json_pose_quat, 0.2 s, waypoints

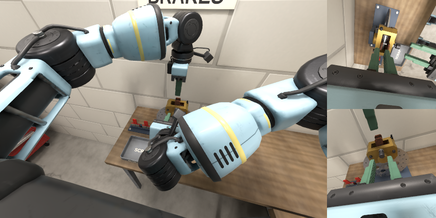R 463 40 224, 94 -1 -33, -2 -100 -1, 29. L 559 41 278, -1 0 -100, -100 0 1, 12. Base. Head 13 44. Camera 186 18 533, 70 16 -69, 22 -98 0
{"right": {"position": [0.463, 0.040, 0.224], "rotation": [0.001, 0.815, -0.011, 0.579], "gripper": 0.029}, "left": {"position": [0.559, 0.041, 0.278], "rotation": [0.004, 0.706, -0.709, -0.002], "gripper": 0.012}, "base": [0.000, 0.000, 0.000], "head": [0.221, 0.767]}

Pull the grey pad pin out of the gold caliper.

{"right": {"rotation": [0.001, 0.816, -0.011, 0.578]}, "left": {"position": [0.559, 0.041, 0.279], "rotation": [0.003, 0.707, -0.708, -0.001]}, "head": [0.220, 0.767]}
